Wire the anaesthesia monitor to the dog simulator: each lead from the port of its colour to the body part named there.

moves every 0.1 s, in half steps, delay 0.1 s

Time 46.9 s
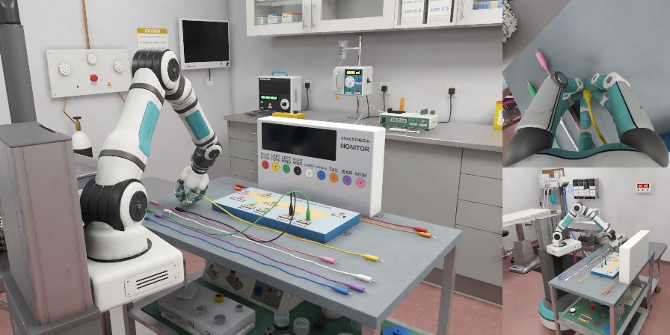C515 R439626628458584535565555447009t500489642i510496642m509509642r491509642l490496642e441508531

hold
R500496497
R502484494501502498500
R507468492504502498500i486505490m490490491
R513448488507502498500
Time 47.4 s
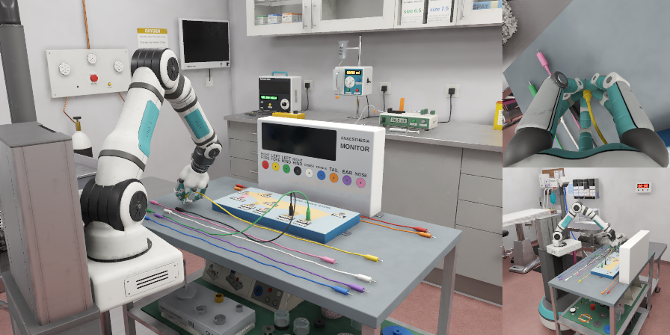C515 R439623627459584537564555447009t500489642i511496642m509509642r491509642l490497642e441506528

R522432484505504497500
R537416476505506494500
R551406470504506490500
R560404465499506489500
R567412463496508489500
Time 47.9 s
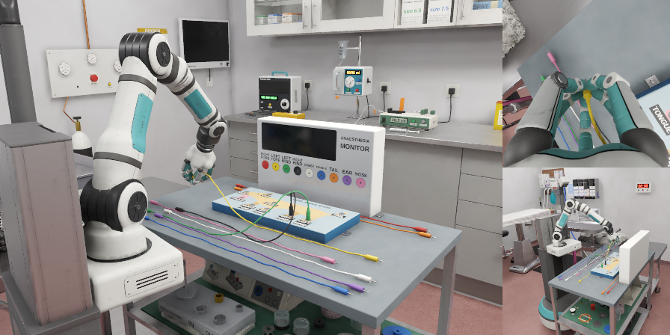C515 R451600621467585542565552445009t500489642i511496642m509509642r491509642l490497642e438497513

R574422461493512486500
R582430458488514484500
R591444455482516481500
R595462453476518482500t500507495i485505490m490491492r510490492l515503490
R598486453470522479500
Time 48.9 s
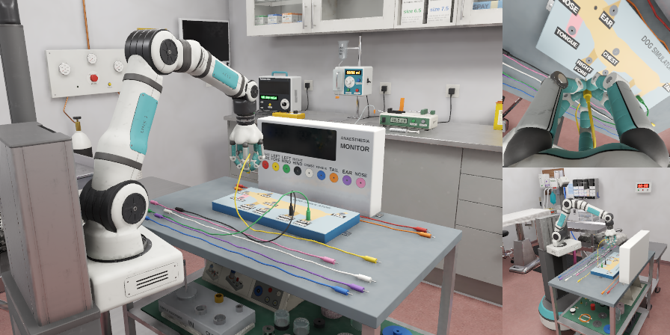C515 R501594597505600501549499413009t500489642i511496642m509509642r491509643l490497642e447499514

R558580474471514493500
R541572480479510497500
R523558486487506499500t500509495i485505491m489488490l516505490
R511542491493502502500
R504522495
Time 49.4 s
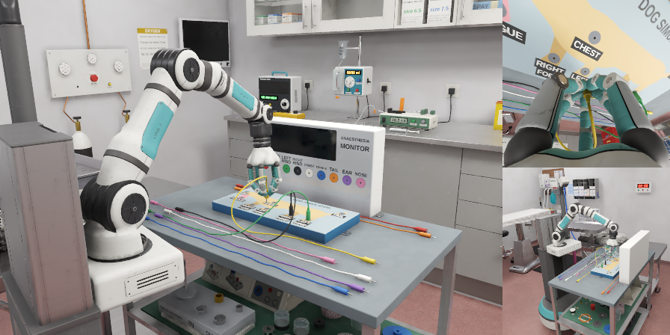C515 R511612592506598483541482411008t500489643i511496643m509509643r491509643l490497643e456509525

hold
hold
hold
hold
Rm488487489r512487489
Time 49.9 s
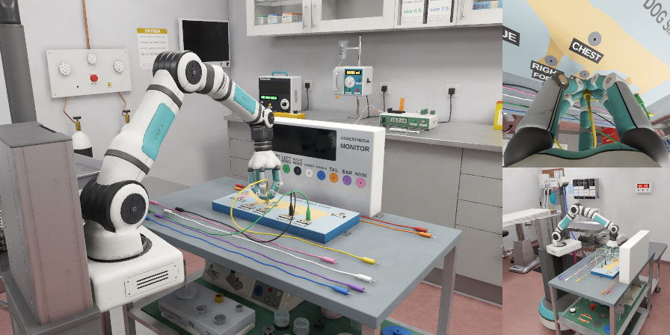C515 R511613592506598483541482411008t500489643i511496643m509509643r491509643l490497643e456509525

hold
R498500499
R498504499i484506489
R498508499
R500510497
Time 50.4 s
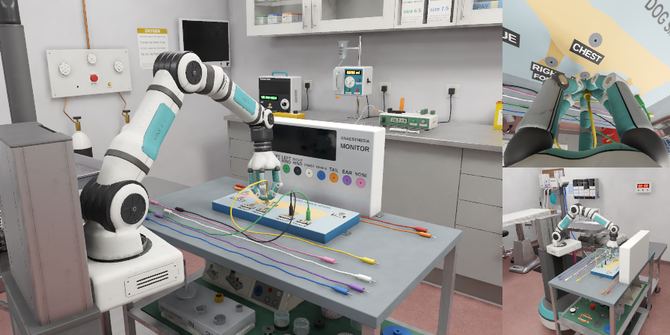C515 R511614592506598483541482411008t500489643i511496643m509509643r491509643l490497643e456510526

R500510497
R500512497
R500510497
hold
hold
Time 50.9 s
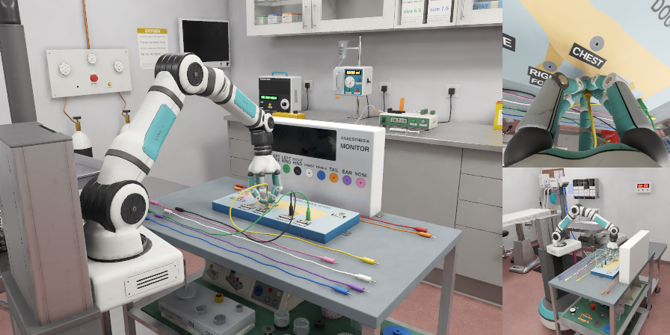C515 R511617593506598483541482411008t500489643i511496643m509509643r491509643l490497643e457511527

R500504497
R500506497t500518487i474509478m481478478r518478478l527509478
R500514497t500527478i464512463m475470463r524470463l537512463
R498522496t500527477i463512462m475469462r525469462l537512461
R498526496
R500528497i464512463m475469462
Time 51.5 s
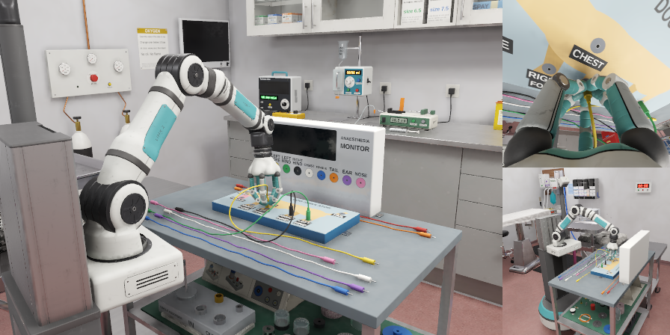C515 R511619593506598483541482411006t500491642i510496642m509509643r491508642l491497642e457512528

R500524497
Rr525469462
hold
hold
R501512496
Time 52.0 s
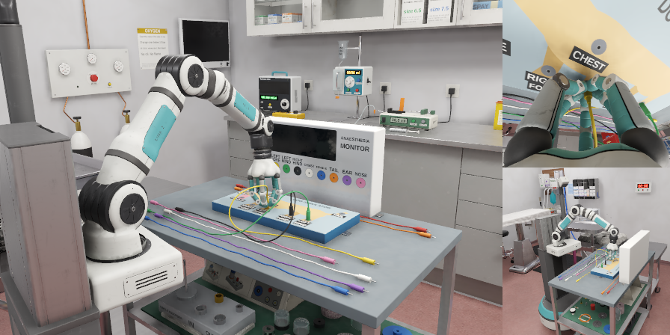C515 R511619593507598483541482411006t500492641i510497642m509509643r491509643l491498642e457512528

R501504496
R501500496
R500496497t500524479i465512464l536511463
R500498497t500517487i472509476m480476475r520476475l528509476
Rt500501499i492503495m492492494r508492494l508502495
Rt500489505i508498504m502506503r498506503l492497504
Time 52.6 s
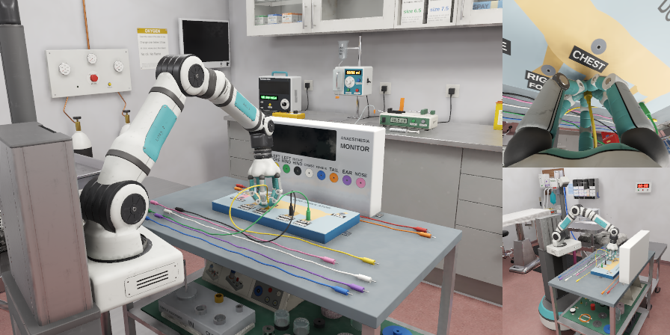C515 R511619593506598483541482411007t500491641i510497642m509509643r491509643l491497642e457512527

R500494497t500488505i511497505m503509504r496509504l489496504
R500486497t500488505i511497505m503509504r496510504l488496504
R500480497t500495501i507498502l493498502
R498484496t500499500i502499500m501501500r499502500l498499500
Rr500499500l501500500
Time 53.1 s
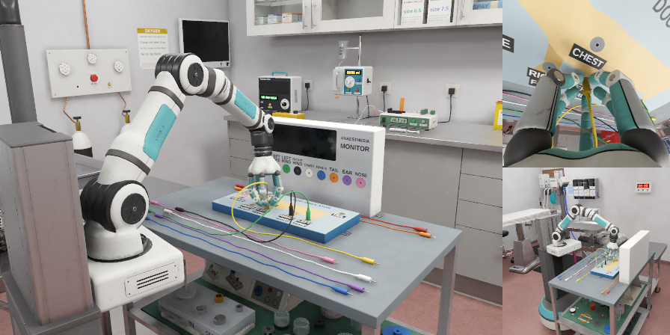C515 R511617593506598483541482411028t500478647i521493647m512518647r487518647l479493647e457511527

Rt500501500i499500500
hold
hold
hold
R498484499501500498500t500499500i501500500m501501500r500501499l499500500
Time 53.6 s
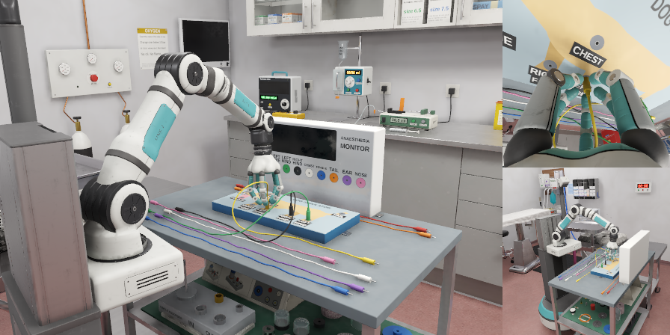C515 R511616592506598483541482411026t500479647i520493647m512517646r487517647l480493647e456510526

R496466502505500497500t500496500i504499500m502503500r498503499l496499500
R489446504510498495500r498503500
R479430503510496495500
R462412507512492492500
R444406509515490492500
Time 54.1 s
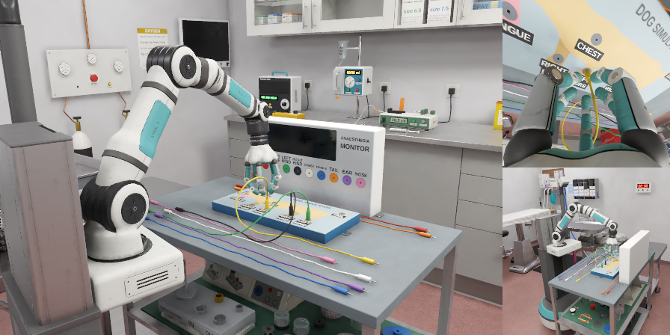C515 R508603594510599489543486411033t500475647i524492647m514520646r486520647l476492647e449502518

R424412510518490495500
R410428508520488499500
R397448508518486500500
R390470507517486502500
R386492509513484503500
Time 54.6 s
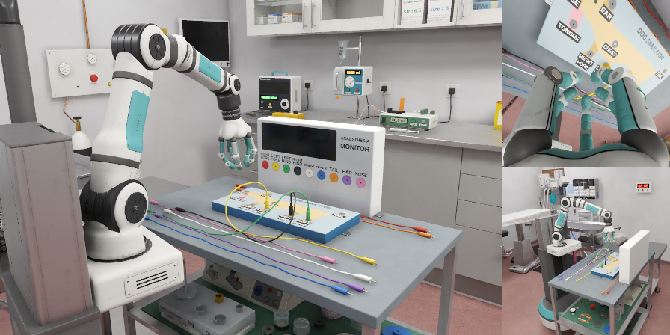C515 R484584598514599508553499415033t500475647i524492647m514520646r486520647l476492647e434493502

R387510507509482508500
R390528507505484510500
R394540505501484508500
R397550505498484509500
R401560506495484509500
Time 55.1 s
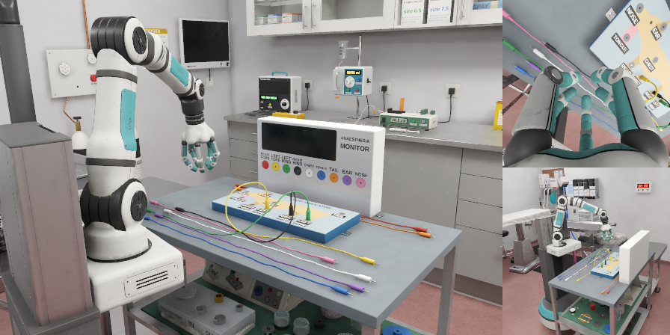C515 R453591601507599515565507424033t500475647i524492647m514520646r486520647l476492647e428491499

R408570504493484508500
R417574504489484506500
R432572501488488505500
R451568502489490504500
R470554500490494502500
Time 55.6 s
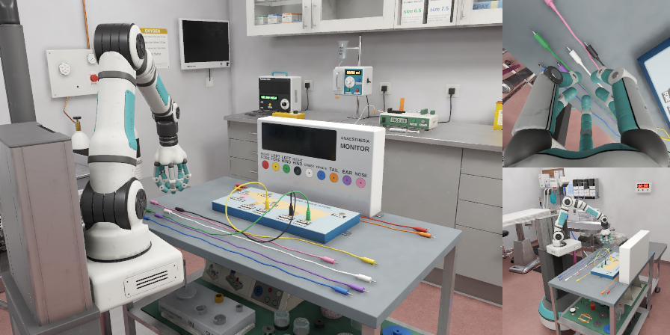C515 R431610602500600506574504433033t500475647i524492647m514520646r486520647l476492647e426496512

R487540499493498502500
R497520497496498502500
R500506497
R500498497
hold
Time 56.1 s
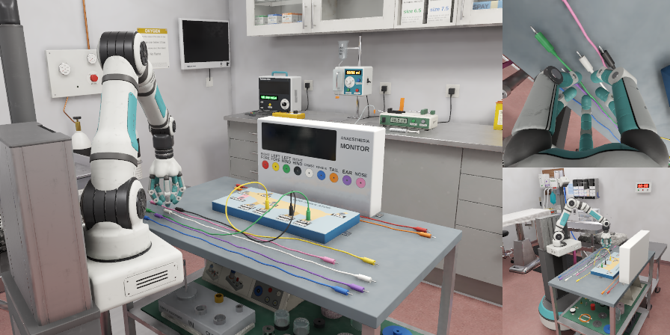C515 R428618602499600501576501435033t500475647i524492647m514520646r486520647l476492647e426498517

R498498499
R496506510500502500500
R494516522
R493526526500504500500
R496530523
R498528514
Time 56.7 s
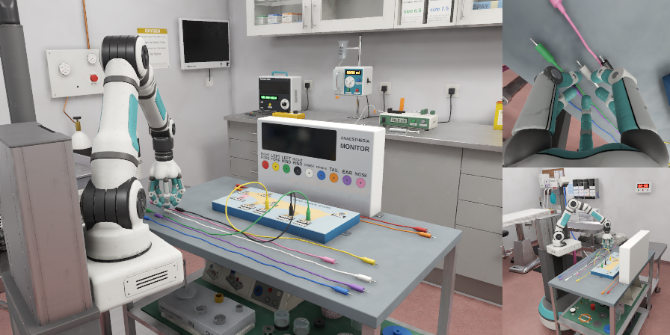C515 R426622606499600500575501434033t500475647i524492647m514520646r486520647l476492647e425501522

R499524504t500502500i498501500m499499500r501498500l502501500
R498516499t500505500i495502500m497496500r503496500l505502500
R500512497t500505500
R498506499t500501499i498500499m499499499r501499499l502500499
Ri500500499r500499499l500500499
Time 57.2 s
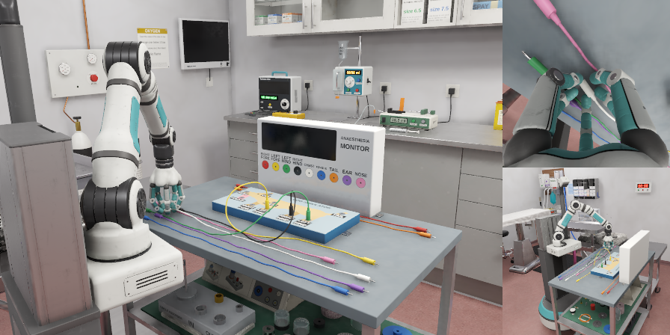C515 R426628609499600501574501433026t500479647i520494647m513517647r488517647l480494647e425503527

R498498499t500501500i498500499m499499499r502498499l502500499
hold
hold
R500498497503500503500
R501496496511500512500m499499500
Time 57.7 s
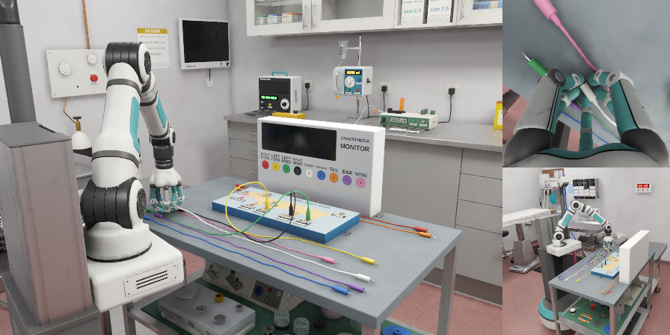C515 R426628609499600501575501433024t500480646i518494646m512517646r489516646l482494646e425503527

R502492494521500524500
R505492491529500531500
R508492491530500532500
R507492492529500534500
R507494492528500532500
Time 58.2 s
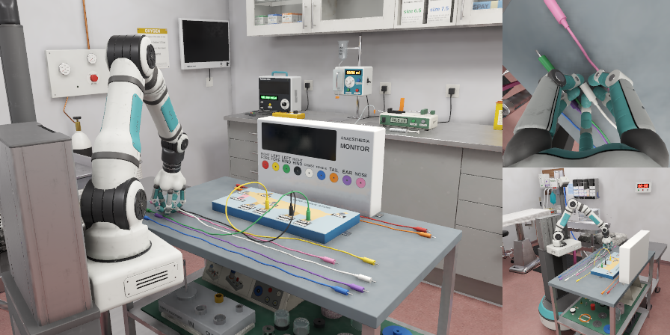C515 R426627608475594522570534437023t500480646i518494646m512516646r489515646l482494646e431499519

R507496492529500531500
R507496492530500532500
R508496494530500532500
R505494497520500520500
R501496498
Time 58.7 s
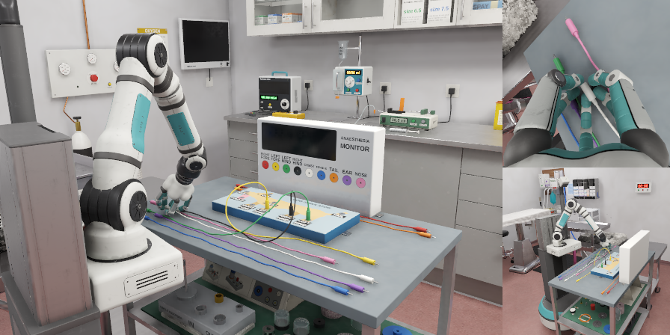C515 R428626607450574545555567450023t500480646i518494646m512516646r489515646l482494646e438500518

R497498497502500501500
hold
hold
R504494493517500520500t500502499i498501499m498498499r502498499l502501499
R508490491534498538500t500506497i492503496m495493496r505493496l508503496
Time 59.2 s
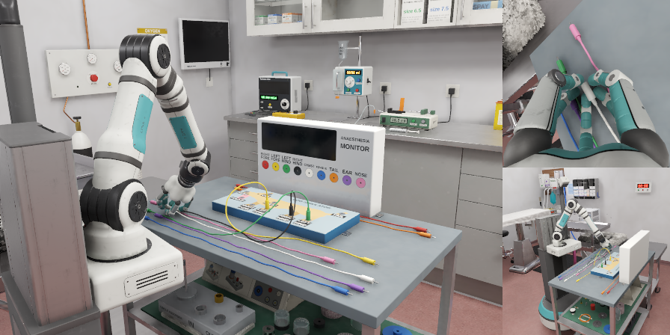C515 R427625607448571547553570452023t500480646i518494646m512516646r489515646l482494646e440501519

R511490494527500529500t500511494i485505492m491487491r509487491l514505492
R505494497514500515500t500515492i480507488m487483487r513482487l520507488
Rt500511493r511486489l515505490
Rt500510494i485505490m491488491r510488490
hold
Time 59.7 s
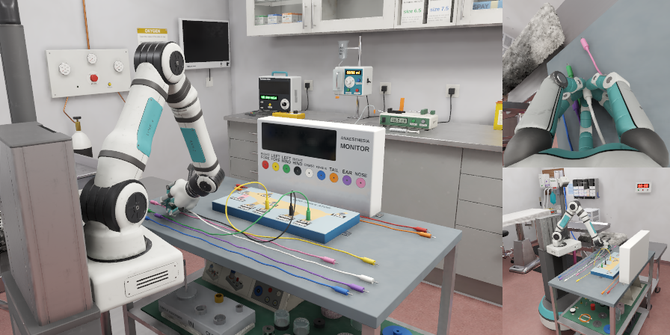C515 R428623607436552557539585465009t500487643i511496643m508510642r493509643l489496642e446504523

R500500497497500497500
R494504500482500481500
R489506504468500464500
R490502505466500460500
R493500505468500464500
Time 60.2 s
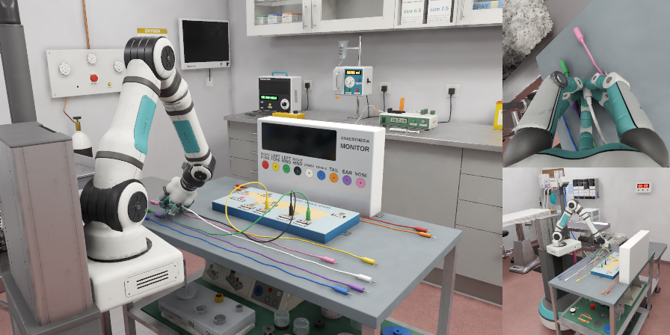C515 R427625607450574544555567451009t500487643i511496643m508510642r493509643l489496642e438500519

R496498505476502473500
R500496503491502486500
hold
hold
R500496497
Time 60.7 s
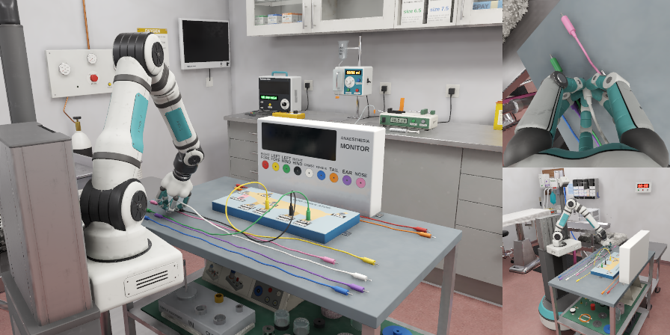C515 R427626608460584537562555444009t500487643i511496643m508510642r493509643l489496642e435499517

R501484496503500500500
R505470494504500498500
R515452492508502497500i484505489m491489492l514506491
R526436491511502494500
R543420490512498489500
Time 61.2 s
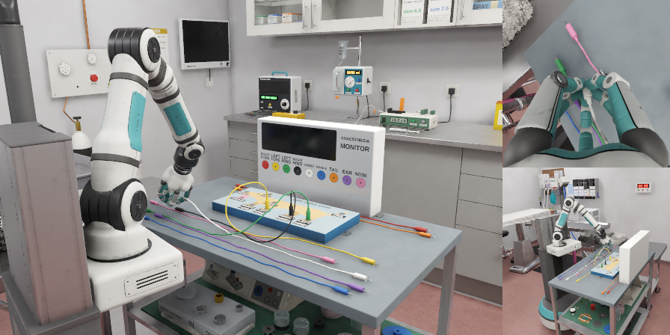C515 R430618607462583541563556446009t500487643i511496643m508510643r493509643l489496642e434496512

R558410492512496486500
R571412496510496482500
R576418495506494478500
R583426496501492474500
R589434499498492472500
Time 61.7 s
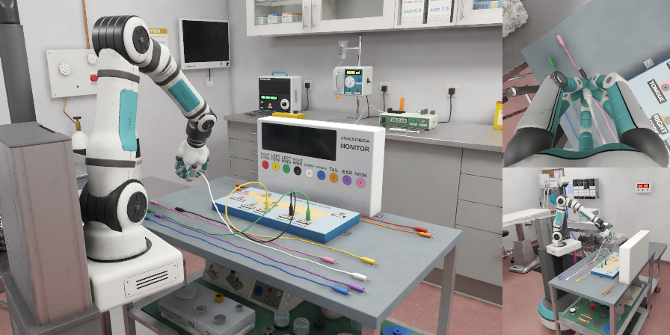C515 R448595606473584547574549454009t500487643i511496643m508510643r493509643l489496643e432491496

R596446500492492469500
R599456499488492468500
R603472501481492467500
R608488502475492465500
R609508503472494465500t500509495i484506489r511489491l514506490
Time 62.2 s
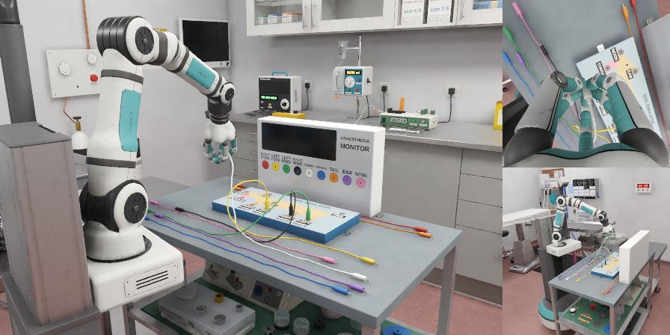C515 R479584606499595532589516457009t500487643i511496643m508510643r493509643l489496643e436492500

R605524502470496468500t500510494i485506490m490487490r510487490l515505490
R599542502467496471500
R595554504467498471500i484505490
R587568504467500474500r511487489
R577576504470500479500
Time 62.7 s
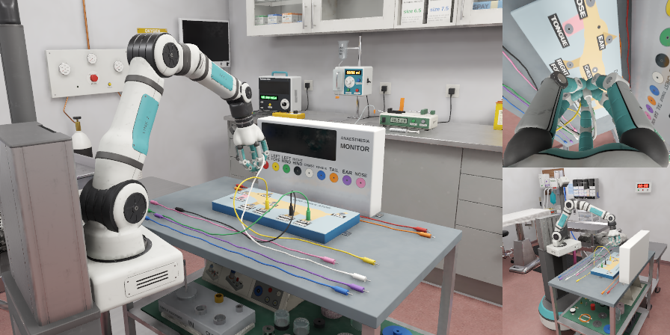C515 R507596607524597503589479460009t500487643i511496643m508509643r493509643l489496643e446502519

R561576500477500487500
R544568499483500493500
R525556498490500496500
R510542498494500500500
R503520497497500500500
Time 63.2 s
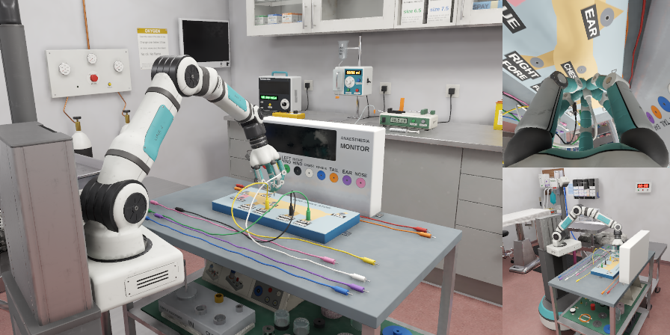C515 R518612607530595489588468464009t500487643i511496643m508509643r493509643l489496643e454513531

R500506497
hold
hold
hold
hold
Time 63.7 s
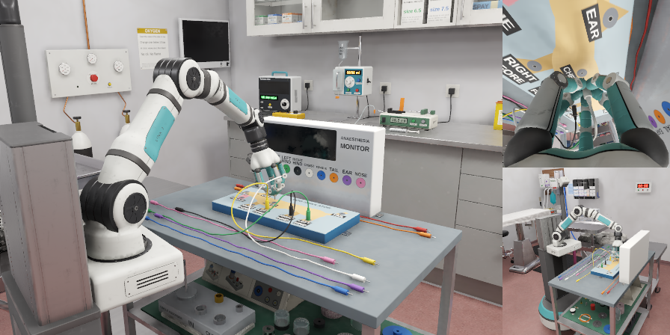C515 R519614607530595488588468464009t500487643i511496643m508509643r493509643l489496643e454514532

hold
hold
R498502499
R498506499
R498510499
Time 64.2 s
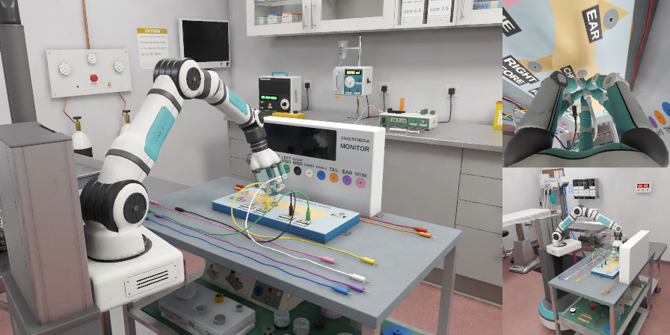C515 R518614607530595488588468464009t500487643i511496643m508509643r493509643l489496643e454514532

R498512499
R500512497
R500512497
hold
hold
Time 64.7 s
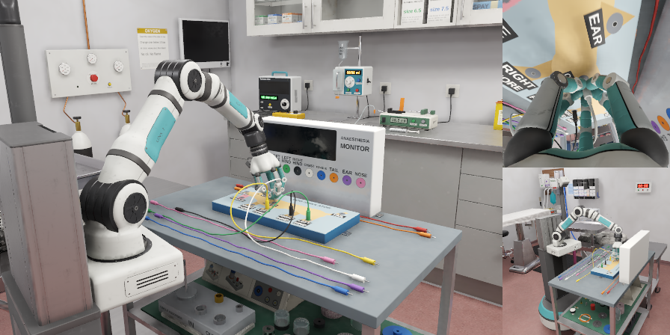C515 R518617607530595488588468464009t500487643i511496643m508509643r493509643l489496642e455515533

hold
R500504497t500514491i480507485m487483486r513483485l520507486
R500508497t500524482i468511470m480473471r521473470l532511471
R500516497t500528477i463512462m477469463r523469462l536513463
R501524496t500528477i463512462m477469463r523469462
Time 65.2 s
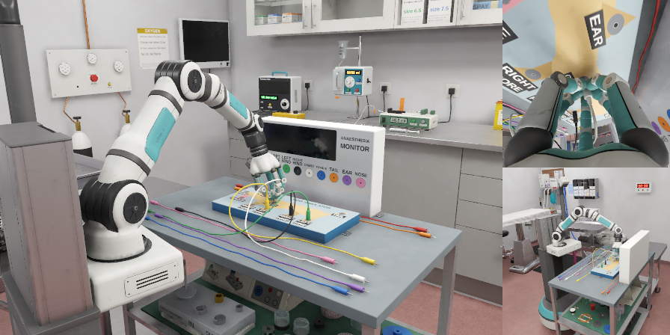C515 R518618607530595488588468464007t500488643i511496643m507509642r493509642l490496642e455515533

R501526496m477469462
R501530496
R503524497l536511463
hold
hold
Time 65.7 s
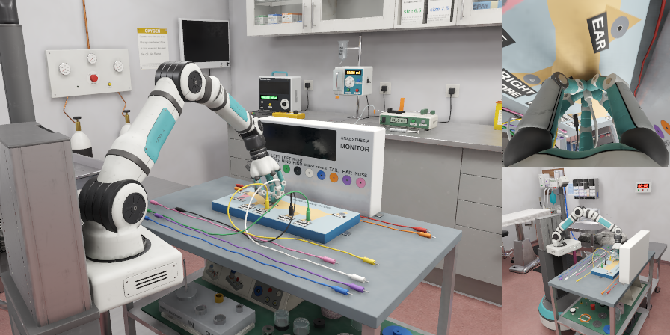C515 R518620607530595489588468464007t500490642i510497642m507510642r493509642l490497642e455516534

R503514497
R503504497
R503498497
R503496497t500526478i464511463m477469463l535511464
R503498497t500519486i472509476m482476475r519476475l528509476
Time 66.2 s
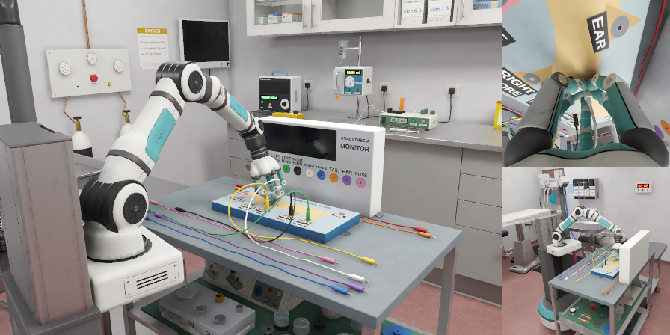C515 R518620607530595488588468464007t500489642i510497642m507509642r493509642l490497642e455516534

Rt500504498i491503495m494492494r507492494l508503495
Rt500492504i507497503m504506503r496506503l492498504
R501494498t500490504i510497504m506508504r495509504l490497505
R500486497t500490504i511497504m506509504r494509504l489497505
R500480497t500491503i507498503m504505503r495508503l493498503
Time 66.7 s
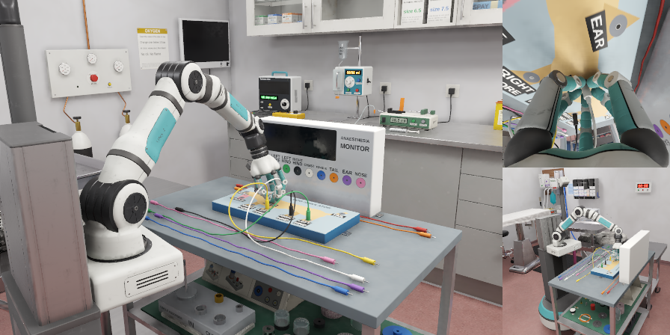C515 R518619607530595488588468464020t500483645i517495645m511515645r490514645l483494646e455516534

R500484497t500496501i502499501m501501501l498499500
Rt500501500i499500500l501500499
hold
hold
R495482496503500500500t500497500i503499500m502503500r498504500l496499500
